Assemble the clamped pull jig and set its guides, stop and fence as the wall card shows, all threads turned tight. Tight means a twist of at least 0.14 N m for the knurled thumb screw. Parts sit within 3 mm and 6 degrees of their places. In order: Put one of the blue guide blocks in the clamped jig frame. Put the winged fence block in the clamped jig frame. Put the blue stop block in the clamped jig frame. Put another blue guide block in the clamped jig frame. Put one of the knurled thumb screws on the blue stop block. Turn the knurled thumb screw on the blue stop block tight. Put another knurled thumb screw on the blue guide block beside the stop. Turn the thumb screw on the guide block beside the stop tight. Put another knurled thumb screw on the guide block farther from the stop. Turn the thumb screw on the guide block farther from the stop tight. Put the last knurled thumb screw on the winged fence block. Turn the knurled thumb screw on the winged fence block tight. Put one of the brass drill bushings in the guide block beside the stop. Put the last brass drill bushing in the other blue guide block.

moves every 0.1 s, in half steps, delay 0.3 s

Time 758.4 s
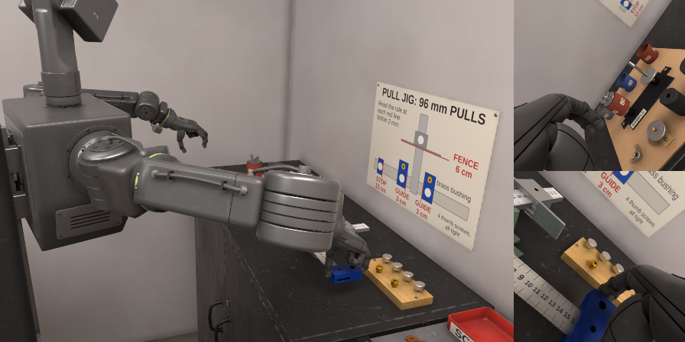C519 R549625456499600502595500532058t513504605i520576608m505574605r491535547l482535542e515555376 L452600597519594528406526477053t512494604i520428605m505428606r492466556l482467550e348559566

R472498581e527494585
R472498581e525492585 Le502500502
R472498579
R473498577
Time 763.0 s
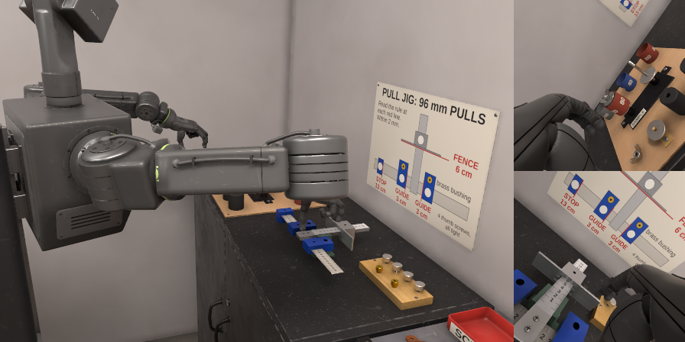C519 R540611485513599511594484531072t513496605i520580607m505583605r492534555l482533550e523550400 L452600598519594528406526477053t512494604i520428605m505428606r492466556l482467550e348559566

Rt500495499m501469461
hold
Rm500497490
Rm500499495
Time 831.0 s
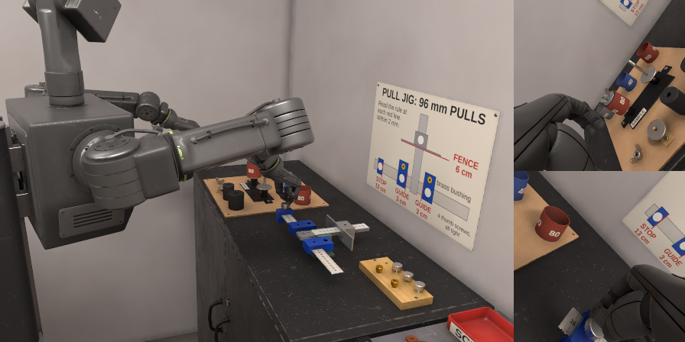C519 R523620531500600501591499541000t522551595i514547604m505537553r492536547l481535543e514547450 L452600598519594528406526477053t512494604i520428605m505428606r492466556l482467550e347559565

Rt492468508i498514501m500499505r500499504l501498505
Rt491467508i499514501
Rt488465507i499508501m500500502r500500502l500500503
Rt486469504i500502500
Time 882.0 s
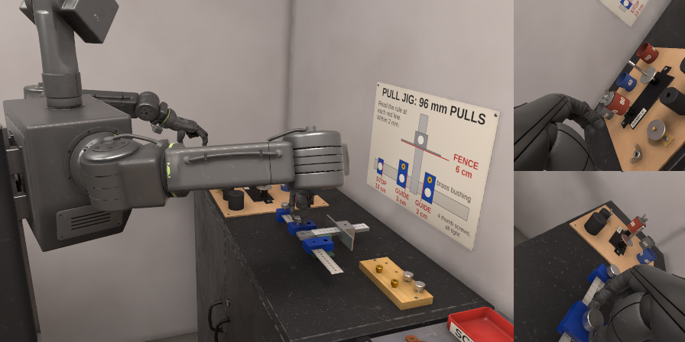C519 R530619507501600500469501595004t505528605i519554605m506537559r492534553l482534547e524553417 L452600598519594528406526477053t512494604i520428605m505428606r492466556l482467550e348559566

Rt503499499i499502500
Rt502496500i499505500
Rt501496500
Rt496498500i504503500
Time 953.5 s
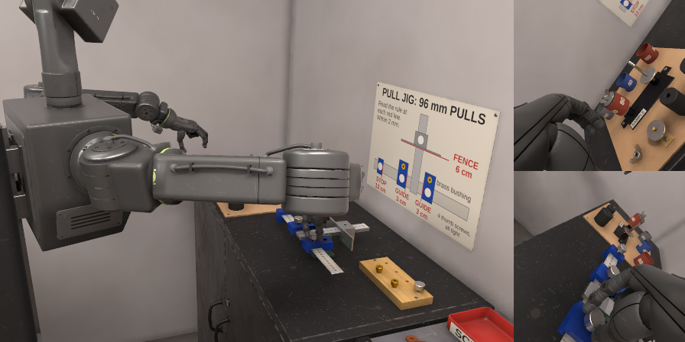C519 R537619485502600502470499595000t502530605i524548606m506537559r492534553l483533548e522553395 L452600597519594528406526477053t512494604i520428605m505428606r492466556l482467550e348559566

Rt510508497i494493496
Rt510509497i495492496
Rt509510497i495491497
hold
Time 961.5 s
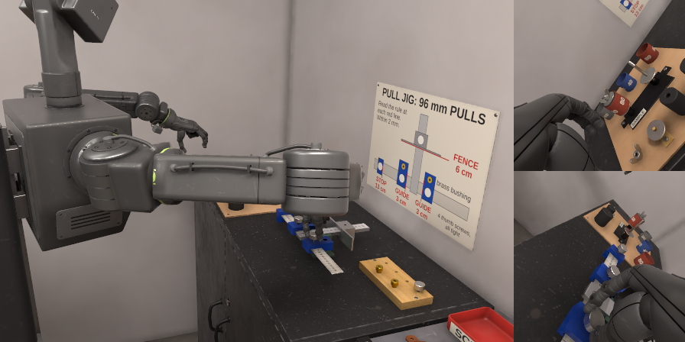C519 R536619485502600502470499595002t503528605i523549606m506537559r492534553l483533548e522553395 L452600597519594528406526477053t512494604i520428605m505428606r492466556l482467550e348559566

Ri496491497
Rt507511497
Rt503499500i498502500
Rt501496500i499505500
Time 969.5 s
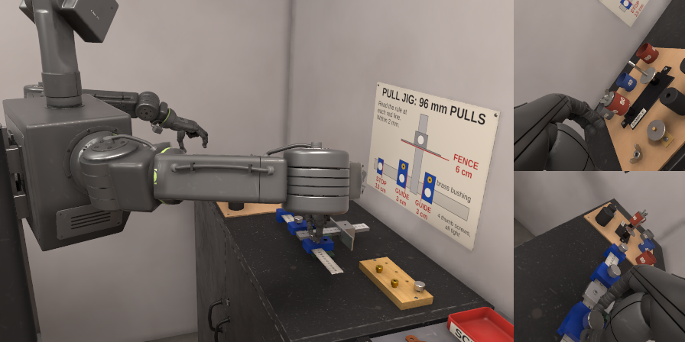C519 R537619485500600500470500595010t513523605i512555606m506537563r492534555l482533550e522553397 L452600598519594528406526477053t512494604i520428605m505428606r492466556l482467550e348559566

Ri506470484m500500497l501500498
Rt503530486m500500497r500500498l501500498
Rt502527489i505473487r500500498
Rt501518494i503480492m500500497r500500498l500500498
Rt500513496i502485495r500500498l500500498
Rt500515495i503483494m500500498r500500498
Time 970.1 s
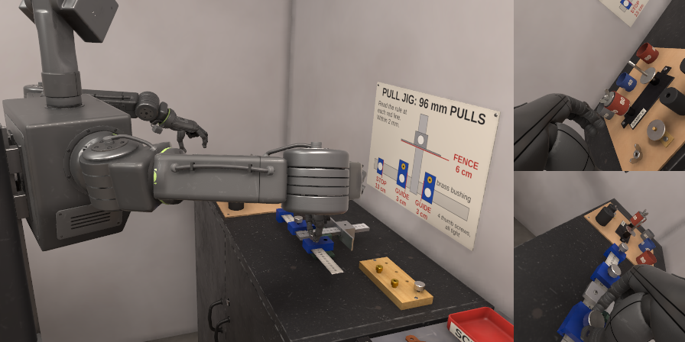C519 R537620485500600500470500595007t513525604i513553605m506537558r492533552l483533547e522554397 L452600597519594528406526477053t512494604i520428605m505428606r492466556l482467550e348559566

R499500496500506500500t501520493i504479492m500500498r500500498l500500498
R499500496500520500500t500514496i502485495m500500498r500501498
R499500496500536500500m500500498l500501499e497478492
R497498496500550500500t501517495i500481493m500501498l500501499
R499498496500558500500t503520493i503478491r499501499e495468491
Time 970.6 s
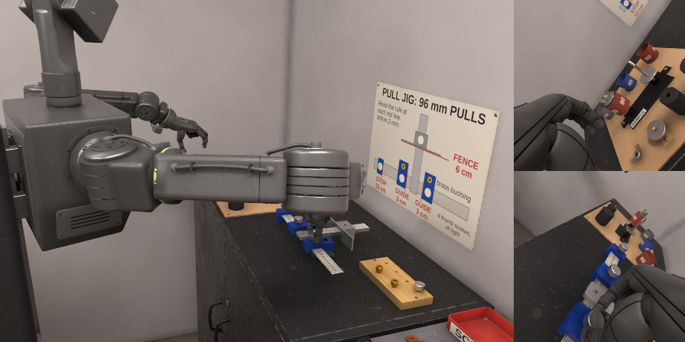C519 R537620485500600500470500595008t513525604i514553606m506537555r492533549l482533545e522553397 L452600598519594528406526477053t512494604i520428605m505428606r492466556l482467550e348559566

R499500496502562500500t505523491i504476489l500501499e494478487
R499500496502564500500t507526489i503473487r500501499e496496486
R497500496500564500500t508522491i499476489r500501499e498508488
R499498496500566500500t510525490i501473487
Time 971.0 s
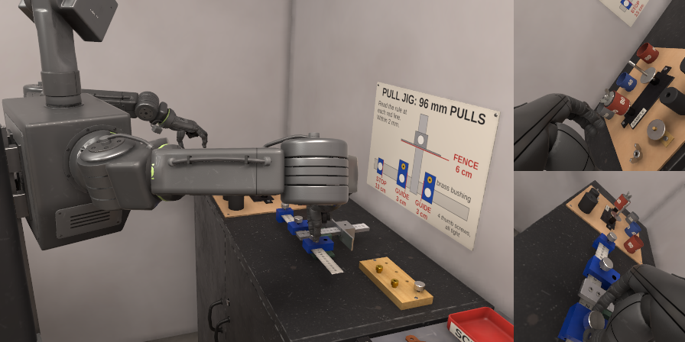C519 R537620485500600499493501600008t510525604i515553606m506538553r492534548l482534543e522549395 L451600598519594528406526477053t512494604i520428605m505428606r492466556l482467550e348558566

R501498496500566500500t511528487i504471485r500501500
R501498496502566500500t512530486i505470484
R501498496502566498500
R501498496502566498500t513529486
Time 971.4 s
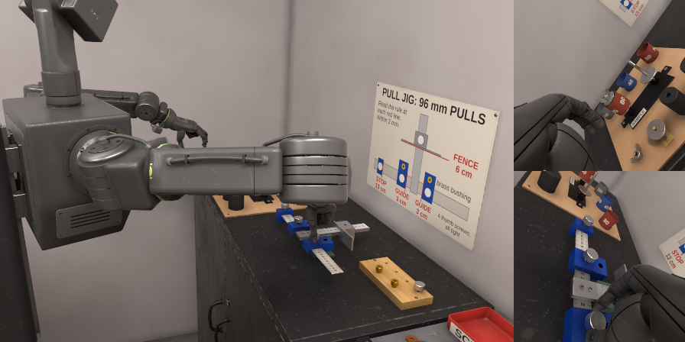C519 R536620485500600499523501597007t508526604i514553605m506538552r492535547l482535543e521549393 L451600598519594528406526477053t512494604i520428605m505428606r492466556l482467550e348558566

R501498496500566498500
R501498496500566500500e507502535
R499498496500566500500
R499498496500564500500t514529486
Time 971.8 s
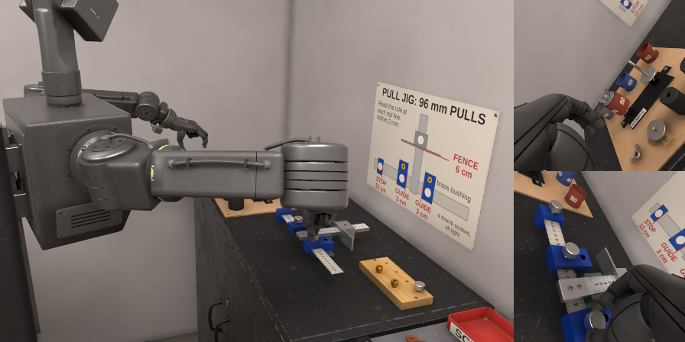C519 R537620485500600500559500581006t508526603i515552605m506538552r492536547l482535543e521551394 L452600598519594528406526477053t512494604i520428605m505428606r492466556l482467550e348558566

R499498496500560500500e507492547
R499498494500554500500t515530486
R497498494500546500500
R497498494498536498500t516530485
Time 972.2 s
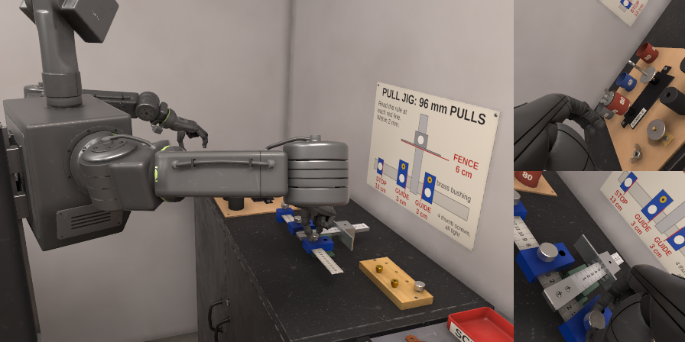C519 R537620485500600500583500555006t508526603i515552605m506538552r492536547l482535543e523552399 L452600598519594528406526477053t512494604i520428605m505428606r492466556l482467550e348559566

hold
hold
R497498496500504500500
Rt516530485i505471485
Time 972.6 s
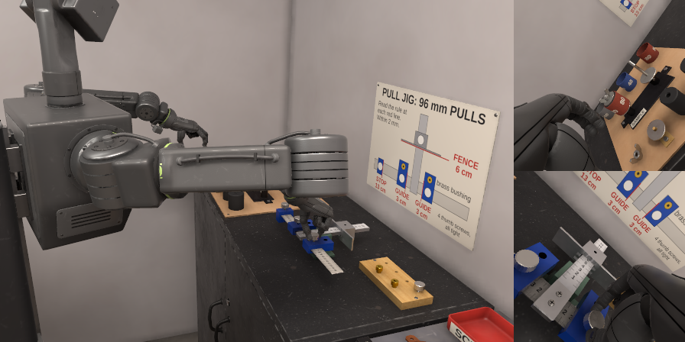C519 R537620485500600500595500531006t508526604i515552605m506538552r492536547l482535543e523551405 L452600598519594528406526477053t512494604i520428605m505428606r492466556l482467550e348558566

hold
Rt513524490i503476489
Rt504509498i502492498
Rt498500500i501500500
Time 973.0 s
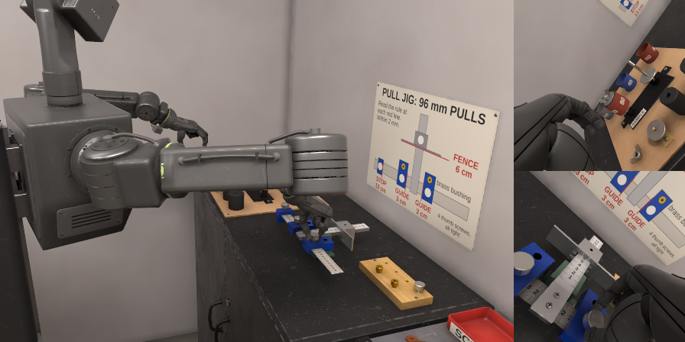C519 R537620485500600500596500527007t510526604i514553605m506538552r492536547l482535543e524551406 L452600598519594528406526477053t512494604i520428605m505428606r492466556l482467550e348558566

Rt499499500i501501500
Rt499498500i500501500
Rt500498500i500501500
R499500496t501494500i500504500m500500502r500499501l500499501
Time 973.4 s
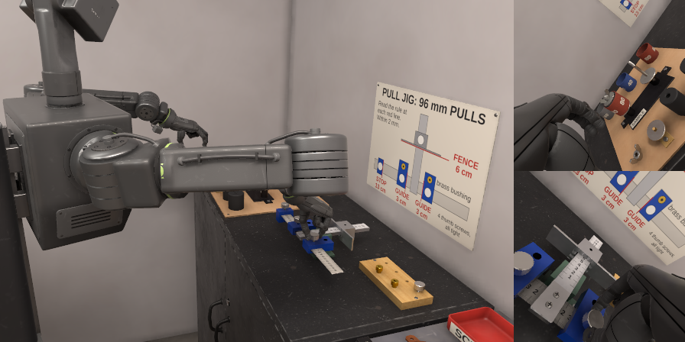C519 R537619485500600500596500527009t510525604i514554606m506538552r492536547l482535543e524551406 L452600597519594528406526477053t512494604i520428605m505428606r492466556l482467550e348558566

Rt502494500i499506499m500499505
Rm500498506r500498505l500498504
Rt502498500i499502499m499499506r500499504
Rt502500500i499500500m499500505
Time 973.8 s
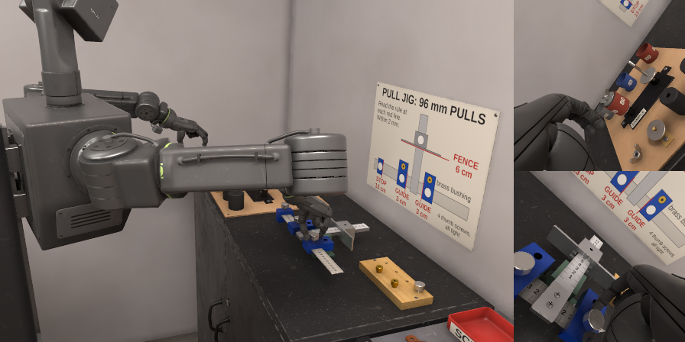C519 R537619485500600500596500527015t510520604i514558606m506538554r492535547l482535543e524551406 L452600598519594528406526477053t512494604i520428605m505428606r492466556l482467550e348558566

Rr500500502l501500501
Rm500500502l501500501
Rr500500502l500500501
Rl500500501
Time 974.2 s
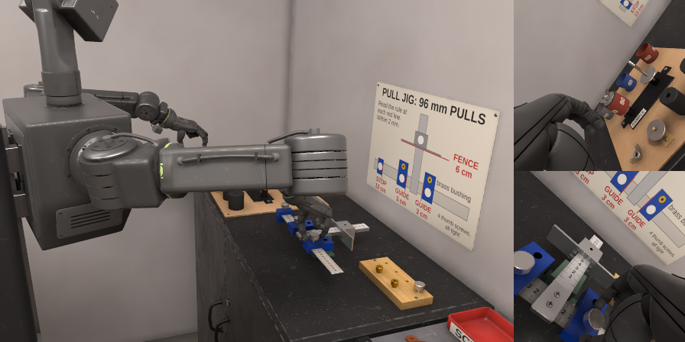C519 R537620485500600500596500527018t512518604i513561605m505537561r492534552l482533547e524551406 L452600598519594528406526477053t512494604i520428605m505428606r492466556l482467550e348558566

Rr500500502l500500501
Rl500500501
Rr500500502l500500501
Rl500500502
hold
R499500496
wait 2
R500486498t500498500i500501500e498480502
R500472498e496466503
R505462495502500498500e494458499
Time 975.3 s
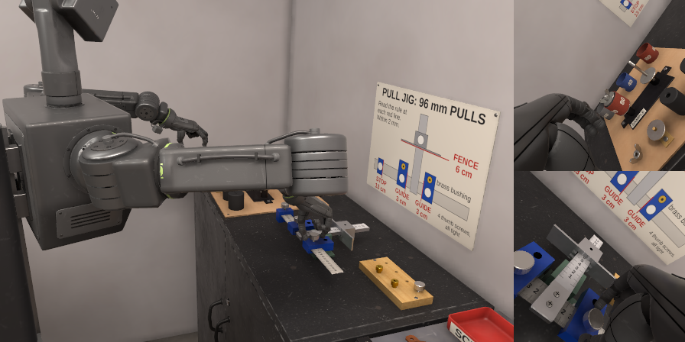C519 R537620484500600500596500527018t513518604i513561605m505536562r492534556l482533550e524551406 L452600598519594528406526477053t512494604i520428605m505428606r492466556l482467550e348558566

R514460488505500491500e494472487
R538470470511500478500e494492458
R564480452517498465500
R589496434522498456500
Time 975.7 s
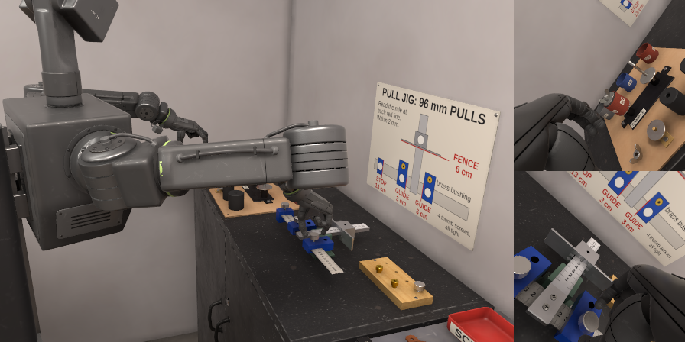C519 R537617484500600500596500527020t512516604i513562605m505537562r492534556l482533550e523547406 L452600598519594528406526477053t512494604i520428605m505428606r492466556l482467550e348559566

R606508425521498454500
R615518420515498465500
R622524421509498478500
R626526420500496498500
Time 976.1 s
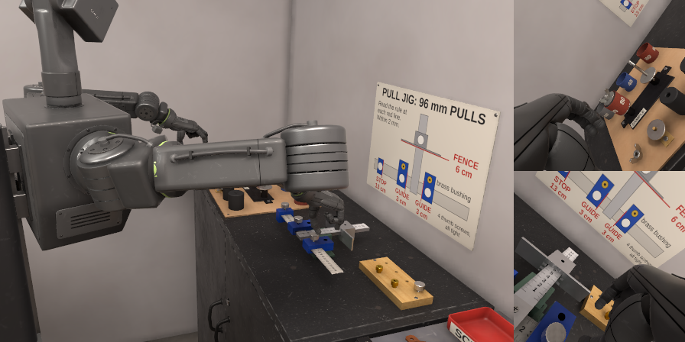C519 R546613479515599507595483527020t512516604i513562605m505537562r492534556l482533550e522547397 L451600598519594528406526477053t512494604i520428605m505428606r492466556l482467550e348559566

R628530422490498516500
R628534422483498533500e500500500
R623536429478498542500e510498529
R601536444480498541500
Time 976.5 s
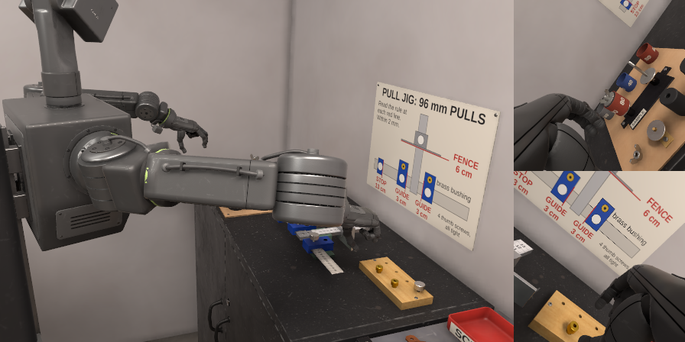C519 R565616467529595514591468527020t512516604i513562605m505537562r492534556l482533550e519553385 L452600597519594528406526477053t512494604i520428605m505428606r492466556l482467550e348559566

R575534460485498533500
R543528477491498522500
R521522489
R507512495
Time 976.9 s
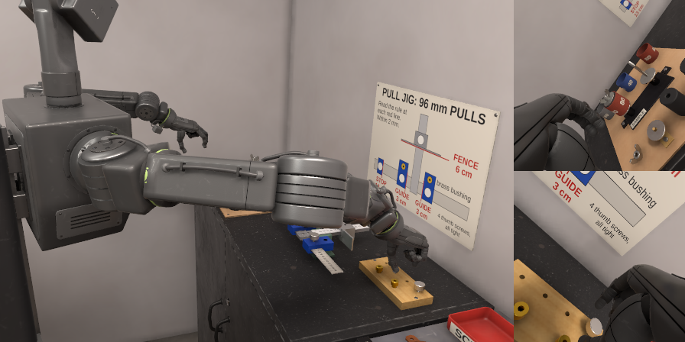C519 R584623455509600503595490530020t512516604i513562605m505537562r492534556l482533550e519553387 L452600597519594528406526477053t512494604i520428605m505428606r492466556l482467550e348559566

hold
hold
hold
hold
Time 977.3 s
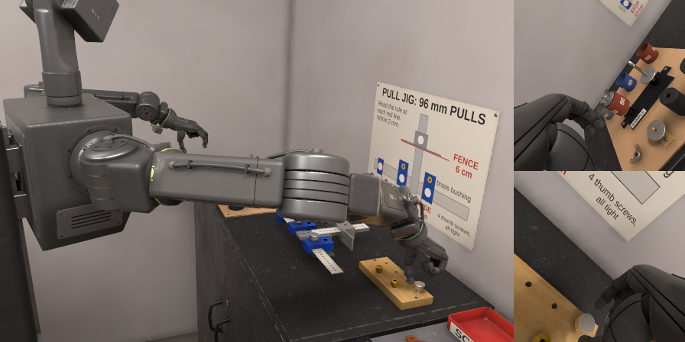C519 R589627452500600499595501531020t512516604i513562605m505537562r492534556l482533550e521554392 L452600597519594528406526477053t512494604i520428605m505428606r492466556l482467550e348559566

hold
hold
R498498500
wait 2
R496504501
R496512501502502500500
R496518499
R498518498
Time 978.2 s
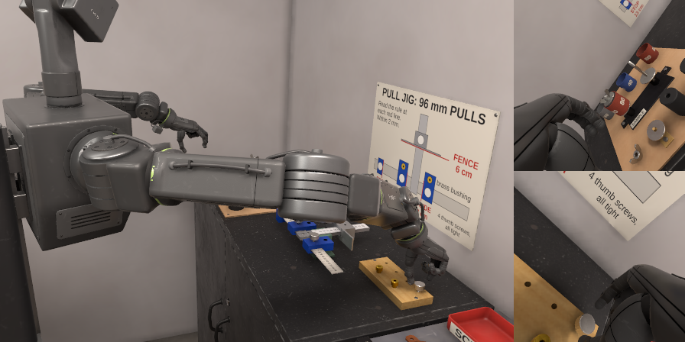C519 R589627452500600499595500531020t512516604i513562605m505537562r492534556l482533550e521555392 L452600597519594528406526477053t512494604i520428605m505428606r492466556l482467550e348559566

R500514498
R498510498
R498506498
hold
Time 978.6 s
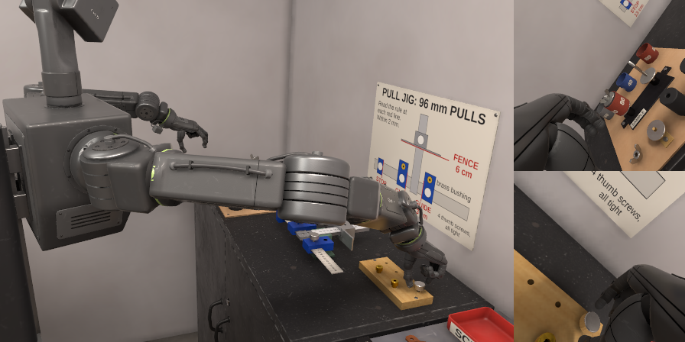C519 R589629452500600500595500530020t512516604i513562605m505537562r492534556l482533550e521556392 L452600597519594528406526477053t512494604i520428605m505428606r492466556l482467550e348559566

hold
Rt500502500i500498500
Rt500505500i500496500
Ri500496500
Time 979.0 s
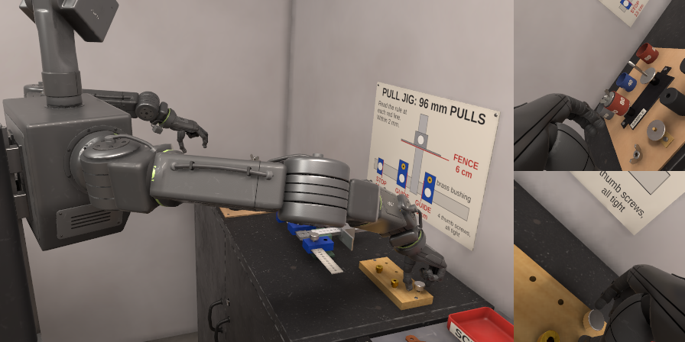C519 R589631452500600500595500530020t512516604i513562605m505537562r492534556l482533550e521556393 L452600597519594528406526477053t512494604i520428605m505428606r492466556l482467550e348559566

Rt500504500i500496500
Rt500503500i500496500
Rt500503500i500496500
Rt500503500i500495500
Rt500503500i500495500
